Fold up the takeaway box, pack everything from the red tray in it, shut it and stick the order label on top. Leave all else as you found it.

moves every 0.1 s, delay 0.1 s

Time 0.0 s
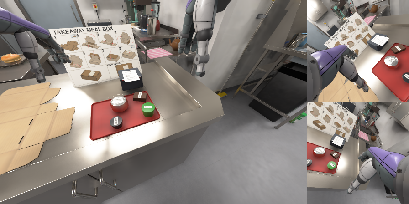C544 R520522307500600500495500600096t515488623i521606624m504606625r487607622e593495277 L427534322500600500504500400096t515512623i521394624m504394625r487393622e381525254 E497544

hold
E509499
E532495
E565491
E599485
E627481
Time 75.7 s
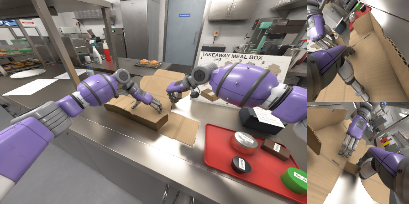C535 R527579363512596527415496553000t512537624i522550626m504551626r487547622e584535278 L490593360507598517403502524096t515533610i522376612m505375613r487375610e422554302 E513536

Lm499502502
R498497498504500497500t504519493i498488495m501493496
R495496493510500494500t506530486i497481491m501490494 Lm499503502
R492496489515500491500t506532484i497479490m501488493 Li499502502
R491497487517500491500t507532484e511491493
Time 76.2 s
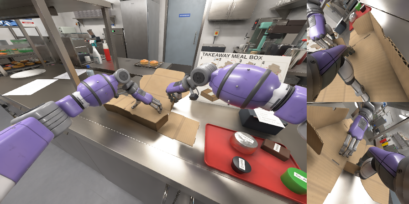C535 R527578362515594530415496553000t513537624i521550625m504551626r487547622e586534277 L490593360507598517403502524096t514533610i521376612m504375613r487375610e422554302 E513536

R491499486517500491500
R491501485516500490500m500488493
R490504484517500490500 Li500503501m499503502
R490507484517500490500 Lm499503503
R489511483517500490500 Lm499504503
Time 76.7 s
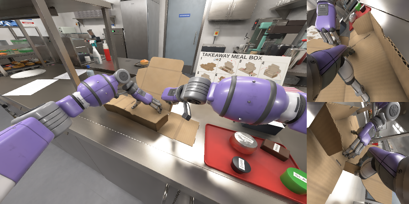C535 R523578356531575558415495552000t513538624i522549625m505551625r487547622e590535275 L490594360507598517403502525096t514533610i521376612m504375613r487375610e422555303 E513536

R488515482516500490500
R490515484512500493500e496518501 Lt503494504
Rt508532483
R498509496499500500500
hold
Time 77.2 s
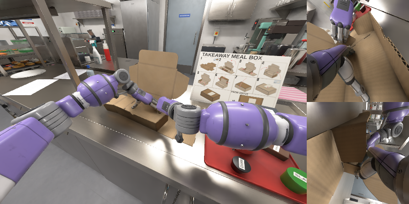C535 R520579351540552575414493550000t513538624i522549625m505551625r487547621e590543274 L490593360507598517403503525096t514533610i521376612m504375613r487375610e422555303 E513536

hold
hold
R499506497491501504500t507527488i497483492m499490495 Lm499504502
R499505496486501507500t507522491i498486494m499492496
R499505497488501506500t506519493i498488495m500493497
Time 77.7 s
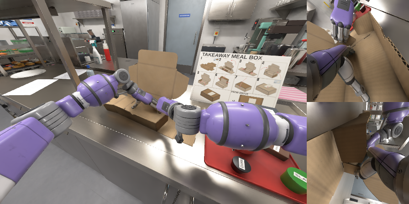C535 R520579350540554574414493551000t514538624i522549625m504551625r487547621e590542274 L490593360507598517403503525096t514533610i521376612m504375613r487375610e422555303 E513536

Rt506518494i499489496
Rt505516494i500490496 Li500502502m499505503
Rt504516494i498493497
R500508499t504516495m501494497
Rt504515495i499494498
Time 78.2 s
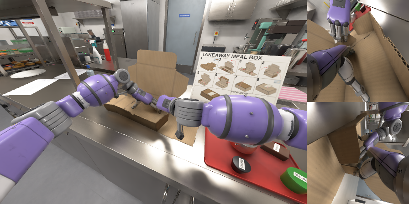C535 R519579349537562569415494552000t515536625i521548625m504551626r487547621e590540275 L490593360507598517403503525096t514533610i521376612m504375613r487375610e422555303 E513536

Rt504519493i499492497
Rt505530486i498486493m500490494
Rt507539479i497480490m501487492 L498511501
L496492501i501502501m500505502
Rt507539479i496479489 L492471500498498500500
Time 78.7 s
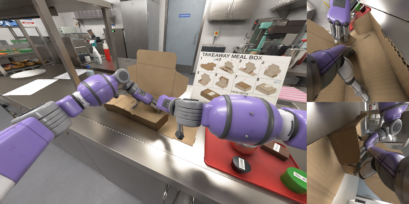C535 R519579349537562569415494552000t515537624i522548625m502551626r487547621e590540275 L490593360507598517403502525096t514533610i521376613m504375614r487375610e422554303 E513536

Rm504487493 L484457502498494497500i500501500m500501500
L475457503498490495500t499502499i500499499m500497498e478482494
L467463505497486493500t498503498i500498499m500496498
Rm504486492 L463467507496483493500t498503498
L461469507495482493500
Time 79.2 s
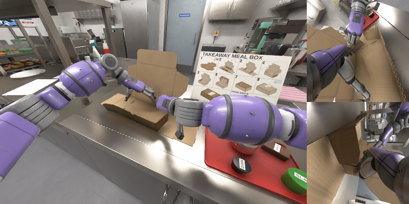C535 R519579349537562569415494552000t515537624i521548625m501551626r487547621e590540274 L480575361510598515401508512096t516529613i521377613m504377614r487375610e414547300 E513536

L463471508496481493500
Rt506538479m502485491 L468480511497481493500
L476491515498481494500
L480498517498481494500
L480499517499481494500
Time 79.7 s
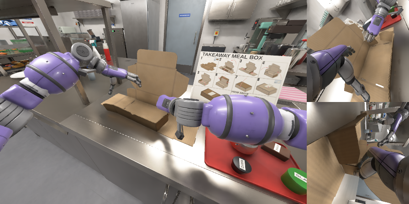C535 R519579349537562569415494552000t515537624i521548625m505551626r487547621e590540274 L464563365517598513404519482096t515530612i521376612m504376613r487375610e404544294 E513536

L480498517499481494500
L479497517499481494500
L480498516499481494500e490498492
Rm500484490 L481498516499482495500e491497492
L488499510500489497500e494497495
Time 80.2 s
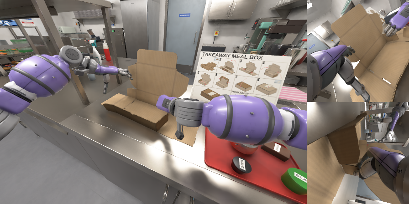C535 R519579349537562569415494552000t515537624i521548625m505550626r487547621e590540274 L453562374523596518420529447096t515530612i521376612m504376613r487375610e398545289 E513536

hold
hold
L501500501500500500500
hold
Lt500499501i500502502m500501501
L500501500t503494505i500508506m500505504r500503502
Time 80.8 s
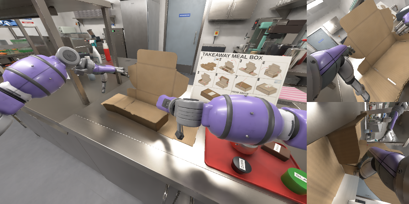C535 R519579349537562569415494552000t515537624i521548625m504550626r487547621e590540274 L450561377524595520427531440096t515530612i521376613m504376613r487375610e397544288 E513536

Lt499487508i500514509m500511508r500508506
Lt500485509i500515509m500515510r500509507
Lt500488506m500512507r500511507
Lt503494503m500507504r500508505
Lt500497501r500508504
